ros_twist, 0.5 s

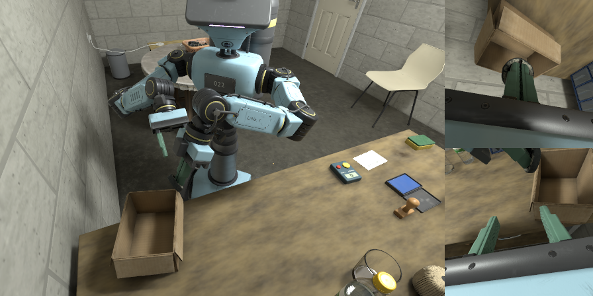R 510 29 191, 58 58 -57, 71 -70 1, 64. L 613 96 198, 42 -22 -88, 62 78 10, 2. Camera 935 324 648, -71 -25 -66, -37 93 4

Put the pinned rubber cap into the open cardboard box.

right_twist: {linear: {x: 0.000, y: 0.000, z: 0.000}, angular: {x: 0.00, y: 0.00, z: 0.00}}
right_gripper: {position: 0.064}
left_twist: {linear: {x: 0.039, y: -0.041, z: -0.018}, angular: {x: 0.45, y: -0.11, z: -0.49}}
left_gripper: {position: 0.000}
